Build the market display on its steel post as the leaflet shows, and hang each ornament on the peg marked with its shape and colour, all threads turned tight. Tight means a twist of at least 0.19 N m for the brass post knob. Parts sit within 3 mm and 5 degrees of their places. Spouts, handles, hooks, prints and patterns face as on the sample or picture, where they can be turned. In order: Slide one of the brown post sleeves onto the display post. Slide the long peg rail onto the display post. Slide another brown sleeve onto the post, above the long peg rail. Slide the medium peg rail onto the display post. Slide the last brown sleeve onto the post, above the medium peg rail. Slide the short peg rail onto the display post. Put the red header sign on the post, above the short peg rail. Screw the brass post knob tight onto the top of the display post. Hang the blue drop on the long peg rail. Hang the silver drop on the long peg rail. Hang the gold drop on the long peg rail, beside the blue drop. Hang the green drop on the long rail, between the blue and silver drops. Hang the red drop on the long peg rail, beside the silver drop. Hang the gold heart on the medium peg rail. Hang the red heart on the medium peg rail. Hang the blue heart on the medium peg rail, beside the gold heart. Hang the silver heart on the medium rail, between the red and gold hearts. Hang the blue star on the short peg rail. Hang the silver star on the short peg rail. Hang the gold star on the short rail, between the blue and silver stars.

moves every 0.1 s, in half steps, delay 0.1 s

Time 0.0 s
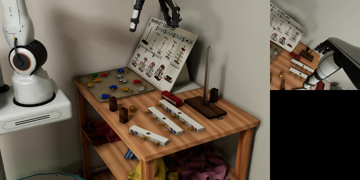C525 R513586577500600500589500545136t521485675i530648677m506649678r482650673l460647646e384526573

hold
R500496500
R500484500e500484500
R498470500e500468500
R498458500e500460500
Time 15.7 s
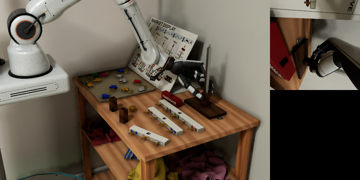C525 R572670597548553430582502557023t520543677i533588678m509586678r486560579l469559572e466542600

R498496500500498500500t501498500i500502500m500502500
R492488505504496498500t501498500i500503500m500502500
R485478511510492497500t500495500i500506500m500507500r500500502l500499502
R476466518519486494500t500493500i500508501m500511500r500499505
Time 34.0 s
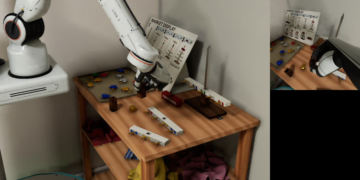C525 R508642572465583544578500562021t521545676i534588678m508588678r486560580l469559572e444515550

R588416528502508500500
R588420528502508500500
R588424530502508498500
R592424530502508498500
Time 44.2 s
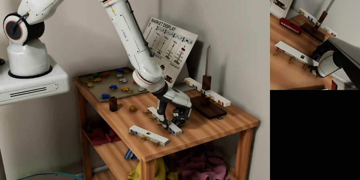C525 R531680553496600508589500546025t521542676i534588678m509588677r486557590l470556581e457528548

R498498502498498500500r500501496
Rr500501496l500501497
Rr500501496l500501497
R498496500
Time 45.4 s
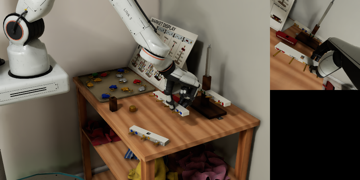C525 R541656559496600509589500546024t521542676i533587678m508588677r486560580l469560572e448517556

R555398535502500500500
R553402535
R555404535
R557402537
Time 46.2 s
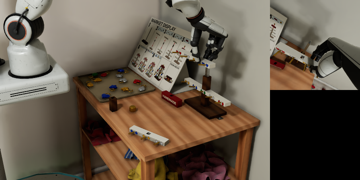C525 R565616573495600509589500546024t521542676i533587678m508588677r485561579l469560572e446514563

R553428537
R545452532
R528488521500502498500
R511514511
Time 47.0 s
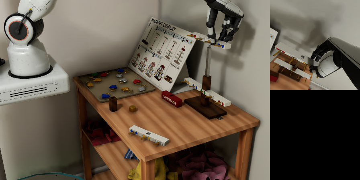C525 R579603582496600508589500545024t521542676i533587678m508588677r485561579l469560572e453519567

R500502500502500502500
R502506498504500504500
R504510498503498506500
R502512500t504525493i498487496m500490496
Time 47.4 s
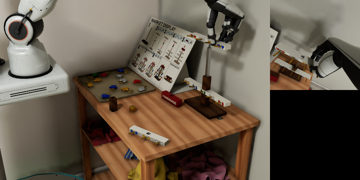C525 R579604582495599509589501545024t521542676i533587678m508588677r485561579l469560572e454521567

R500516500502500502500
R496520500
R498520500
R498522502
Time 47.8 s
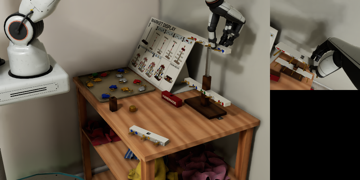C525 R580609582492599510589503545024t522542676i534588678m509588677r485561579l469560572e457523566

R498534502
R496550500
R496564500
R498570500
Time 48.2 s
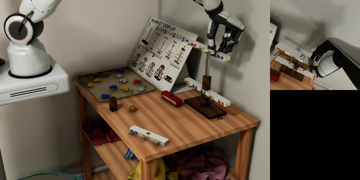C525 R580618582492599510589503545024t522542676i534588678m509588677r485561579l469560572e459526566

R498574502
R498572500
R498560500
R498548500
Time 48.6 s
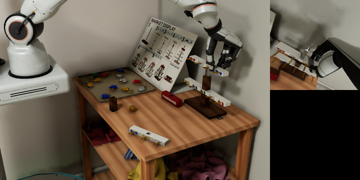C525 R580635582492599510589503545024t522542676i534588678m509588677r485561579l469560572e463531565

R496530502
R496516500
R498506500
hold
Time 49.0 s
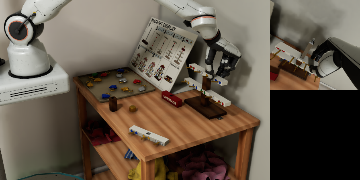C525 R580641582492599510589502545024t522542676i534588678m509588677r485561579l469560572e464532565

hold
hold
Rt501512497i499493498m500495498
Rt500501500i500499500m500499500
Rt500499500i500501500m500501500
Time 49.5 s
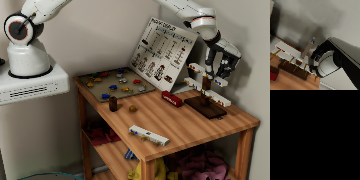C525 R580641582492599510589502545025t522542677i534588678m509588678r485561579l469560572e464533565

Rt500499500i500502500m500502500
Rt500499500i500503500m500503500
Rt500498500i500503500m500503500
Rt500493500i500508500m500507500r500498505l501497503
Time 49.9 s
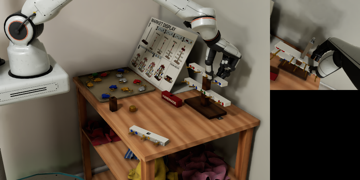C525 R580641582492599510589502545029t521539677i534590678m509590678r485561579l469560572e464533565

Rt500495500l500498504
Rt500498500m500505500r500497510l501497508
Rr500500506l500500505
Rr500500505l501499503
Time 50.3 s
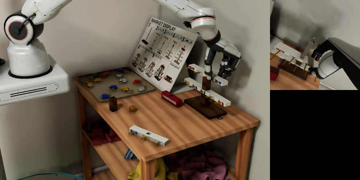C525 R580641582492599510589502545042t521535677i534598678m509597678r486558587l469556578e465533565

Rr500500503l501500502
Rr500500503l501500502
Rr500500503l501500502
R498490500502498500500r500499502l500500503
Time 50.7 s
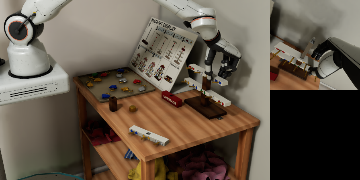C525 R580641582492599510589502545041t521535677i534598678m509598678r486558591l469556582e465533565

R496476498506498503500
R491460489514496503500r500499501l500499502
R484446481522492504500l501499501
R464440473528488504500
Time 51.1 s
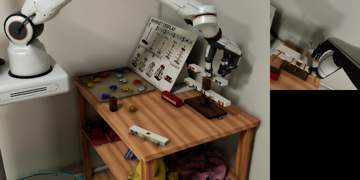C525 R579637582490598515588501547041t521535677i534598678m509598678r486557593l469556584e464532563

R434446470532484505500
R406464472532486505500
R392486477528488506500
R383504486523490510500
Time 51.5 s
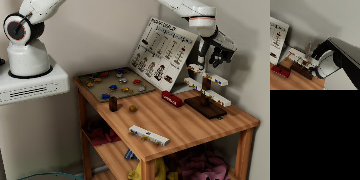C525 R563625576486592536583491555041t521535677i534598678m509598678r486557594l470555585e456525554

R384518494517494512500
R382530498515496511500
R386536500513496511500
R385540504511498513500
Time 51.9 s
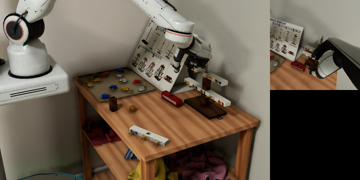C525 R541629575480587546581489557041t521535677i534598678m509598678r486557594l470555585e450520552

R387544506509498513500
R389548509507498513500
R389550511507500513500
R391552513505502512500
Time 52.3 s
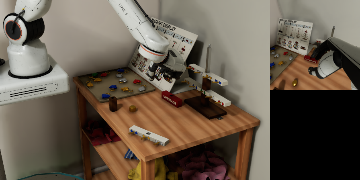C525 R517638577473581552582491557041t521535677i534598678m509598678r486557594l470555585e445516550

R394556513505502512500
R398558515505502512500
R400560518505502512500
R408558520505502512500
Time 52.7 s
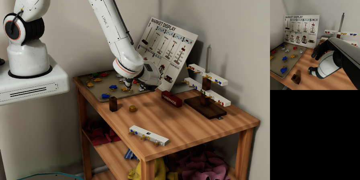C525 R491652581468576557584496554041t521535677i534598678m509598678r486557594l470555585e444517545

R424552520503502510500
R446544517503500508500
R465534515
R483520509502500502500
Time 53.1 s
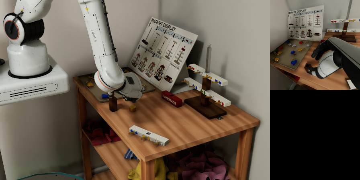C525 R476662585463571560585500552041t521535677i534598678m509598678r486557594l470555585e448522541

R494506503500500502500
hold
hold
hold
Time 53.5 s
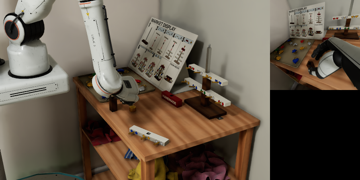C525 R475664586463571560585500552041t521535677i534598678m509598678r486557594l470555585e448523540

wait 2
R500500502
hold
R500500500
hold
R498500500
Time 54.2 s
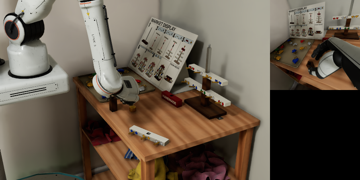C525 R475664586463571560585500552041t521535677i534598678m509598678r486557594l470555585e448523540

R498502502
R493512507
R491524511
R489528515
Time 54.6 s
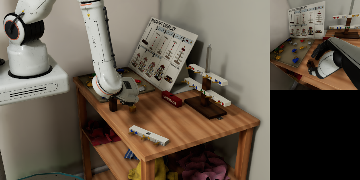C525 R474667587463571560585500552041t521535677i534598678m509598678r486557594l470555585e450525540

R488526517
R488524517
R491522513
R495512508
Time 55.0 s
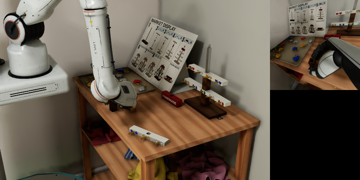C525 R472673590462571560585500553041t521535677i534598678m509598678r486557594l470555585e454529539

R498502502
hold
hold
Rt500504500i500496500m500497500
Rt500506500i500494500m500495500
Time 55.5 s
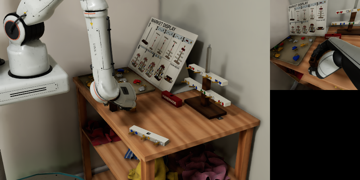C525 R472673590463571560585500552041t521535677i534598678m509598678r486557594l470555585e454529539

Rt500506500i500494500m500495500
Rt500505500i500493500m500495500
Rt500505500i500493500m500495500
Rt500505500i500493500m500495500
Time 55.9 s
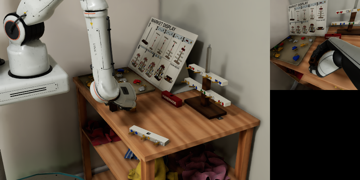C525 R472673590463571560585500552027t522542677i534590679m509591678r486557594l470555585e454529539

Rt500501500i500496500m500495500
Rt500504499i499497499m500499499
Rt500510497i499495498m500497498r500500497l500501498
Rt501516495i499493497m500495497r500500496l501500496
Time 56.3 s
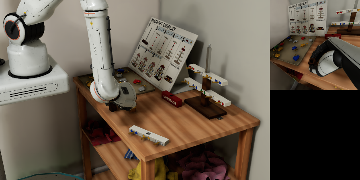C525 R472673590463571560585500552024t522542677i534587679m509588678r486557594l470555585e454529539

Rt501517495i499492497m499494497r500500496l501501496
Ri499491498m499493498r500500496l501501496
Ri498491497r500500496l501501496
Rt502515496r500501496
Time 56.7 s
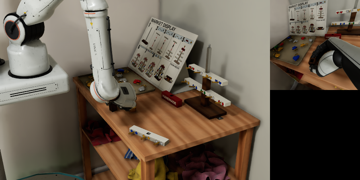C525 R472673590463571560585500552021t521545676i534587679m509589678r486557588l470557580e454529539

Rm500493497r500501496l500501497
R500496500r500501496l500501497
R504484500
R512468499r500501496l500501497
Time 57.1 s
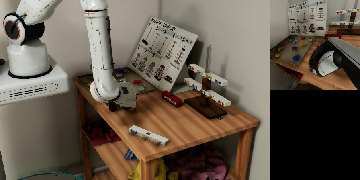C525 R472673590463571560585500552021t521545676i533587678m509588678r486558584l470558576e454529539

R528452498500502498500
R544438498
R562426497500502500500r499502499l500501499
R577418497
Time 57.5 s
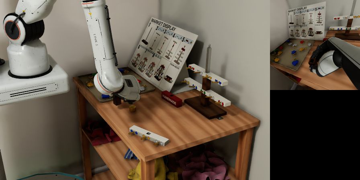C525 R478663590464571560586500552021t521545676i533587678m509588678r486559581l469559573e449522544

R580418499502502498500
R584418499r500502499
R588422500
R592422500500502500500
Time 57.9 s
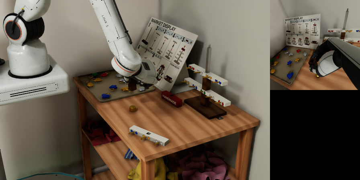C525 R496645589465571561586499551021t521545676i533587678m509588678r486560580l469560573e443515551

R592426502
R590428502502504498500
R592430502
R594430502
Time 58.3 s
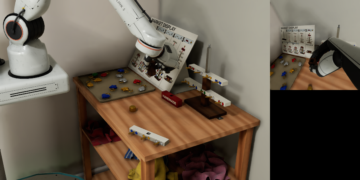C525 R517629589465571561587500550021t521545676i533587678m509588678r486561579l469560572e443514555

R598430504
R596434506500504500500
R596436506
R594438506502504498500
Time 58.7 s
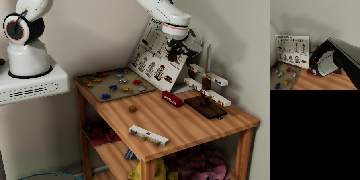C525 R538614590466571561587500549021t521545676i533587678m509588678r486561579l469560572e449518556

R596440506502504498500
R596442508502506500500
R588452508
R574464506
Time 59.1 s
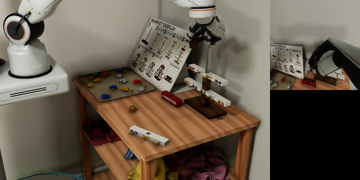C525 R563600592466571562588501547021t521545676i533587678m509588678r486561579l469560572e461530556

R552480504500504498500
R532492505
R514498503502504498500
hold
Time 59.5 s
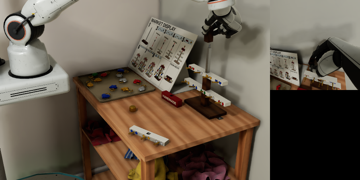C525 R573596593467571562589501546021t521545676i533587678m509588678r486561579l469560572e466538556

hold
hold
R498498500
hold
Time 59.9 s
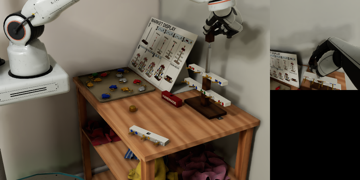C525 R574597593468571563589500545021t521545676i533587678m509588678r486561579l469560572e466537556

R498500500498500502500
R498502500498500504500
R500504502498500504500
R502506502496500506500
R500506502496500506500
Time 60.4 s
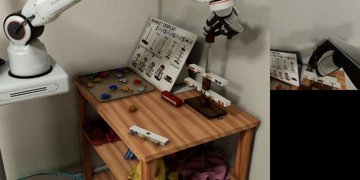C525 R574598593466571562589503545021t521545676i533587678m509588678r486561579l469560572e468540556

R498508502496500504500
R498512502
R498514502
R498518500
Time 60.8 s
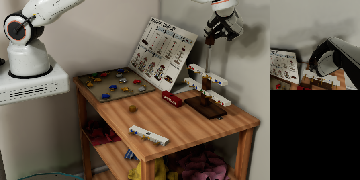C525 R574600593464571560589507545021t521545676i533587678m509588678r486561579l469560572e469541557

R498518500
R498524500
R498532502
R496544502
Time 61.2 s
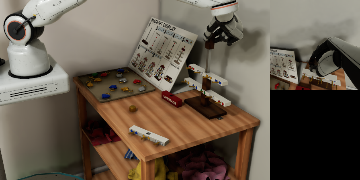C525 R574606593464571560589507545021t521545676i533587678m509588678r486561579l469560572e469543556

R496558502
R498564500500502500500
R498570500
R498562500
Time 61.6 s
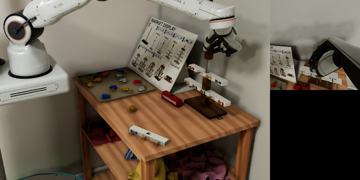C525 R574619593464571561589507544021t521545676i533587678m509588678r486561579l469560572e472547556

R498550500
R498534500
R496522500
R498512500
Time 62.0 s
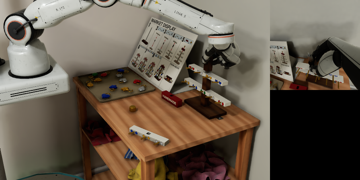C525 R574630593464571561589507544021t521545676i533587678m509588678r486561579l469560572e473551556

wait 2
Rt501512497i499494498m499495498
Rt500504499i500498499m500498499
Rt500499500i500501500m500501500
Rt500499500i500501500m500501500
Rt500498500i500502500m500502500
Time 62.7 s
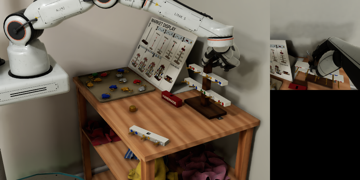C525 R574631593465571561589507544025t522543677i534588678m509589678r486561579l469560572e473551556

Rt500498500i500502500m500503500
Rt500495500i500507500m500506500r500499502l500499502
Rt500493500i500509500m500508500r500500505l500500504
Rm500506500r500497508l500498505
Rr500499504l501497508
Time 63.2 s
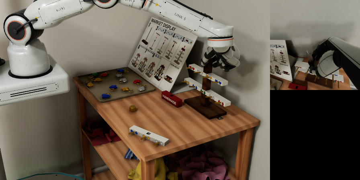C525 R574631592465571561589507544035t522538677i534594678m509595678r486561582l469559574e473551555

Rr500496506
Rr500498507l501500504
Rl501500503
Rr500500503
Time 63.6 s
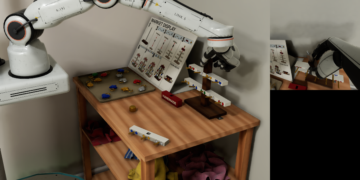C525 R574631592465571561589507544042t522535677i534598678m509598678r486557590l469556582e473551556

R498494500r500500501
R501484494498498498500l500499501
R505468484496496496500
R507450468495496492500
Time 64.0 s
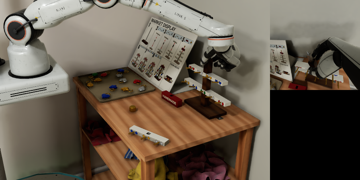C525 R575629591465572560589506545042t522535677i534598678m509598678r486557593l470556584e473551555

R502440450495496490500
R476452428497500486500
R447480415499502486500
R425510415499500488500
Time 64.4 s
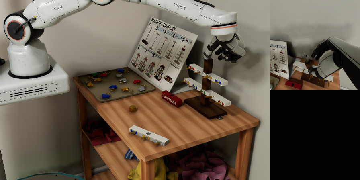C525 R573619579471577557589500546042t522535677i534598678m509598678r486557593l469555584e467541550

R418536425495496488500
R413554434489492489500
R415556440487490491500
R415560442485488491500
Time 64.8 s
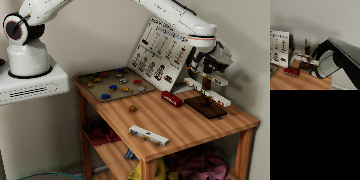C525 R556628562477582552587493548042t522535677i534598678m509598678r486557593l469555584e458532544

R417562443483486490500
R418564445481484490500
R420564449479484488500
R420566451477484488500
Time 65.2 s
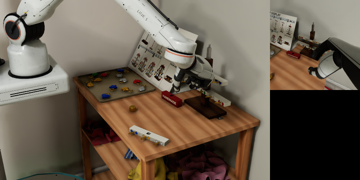C525 R539642549480590540582492557042t522535677i534598678m509598678r486557593l469555584e453528540

R420568451475482488500
R426568453475480488500
R432568456475480488500
R441564465477480488500
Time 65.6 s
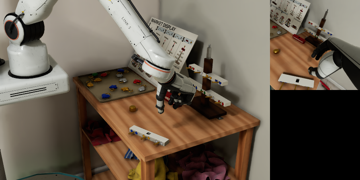C525 R522658537486597521572495569042t522535677i534598678m509598678r486557593l469555584e448526536

R456554474479484488500
R471542485485488493500
R484528495488492495500
R494512499
